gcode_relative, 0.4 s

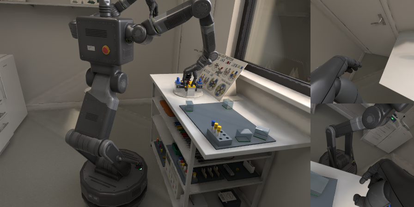R 172 -471 968, 0 3 -100, -32 95 3, 14, tips 15 27 124, 16 68 125, 6 43 73, -10 40 66, -21 39 60. L 500 -69 1338, 0 0 -100, -100 0 0, 96, tips 15 12 123, 21 -106 124, 4 -106 125, -13 -107 122, -28 -104 102. Base. Camera -1015 -754 1367, 84 36 -41, 41 -91 4

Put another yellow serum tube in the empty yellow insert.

T1 G91 G1 X-96.4 Y-66.3 Z-0.9 A-0.4 B-0.4 C2.9 S13.8
T1 M100 (middle) 0.0 0.5 1.5
T2 G91 G1 X-0.4 Y-0.1 Z0.1
